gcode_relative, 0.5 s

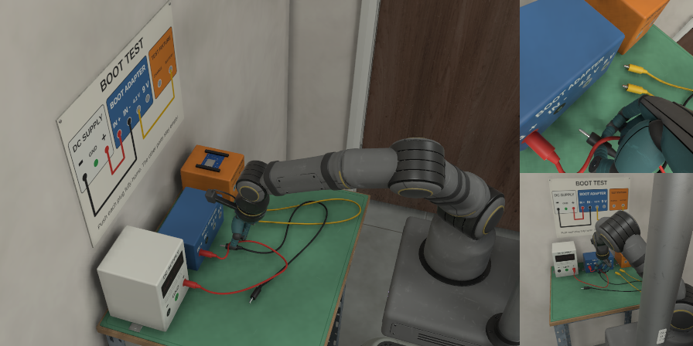R 513 132 33, 17 51 -85, 8 -86 -50, 2, tips 14 29 92, 16 49 92, 5 38 53. Base. Camera 159 953 1061, 25 -70 -67, -95 -32 -1

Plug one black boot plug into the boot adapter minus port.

G91 G1 X20.1 Y2.0 Z3.4 A0.7 B-1.7 C-6.2 S0.0
